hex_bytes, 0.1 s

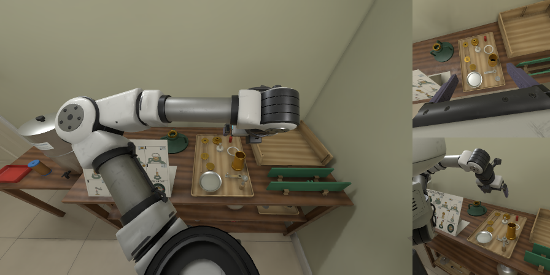R 124 305 347, 0 78 63, 100 -1 0, 110. Base. Camera 704, 0 68 73, 100 0 0

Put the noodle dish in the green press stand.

80080080080080080000086388F7DF
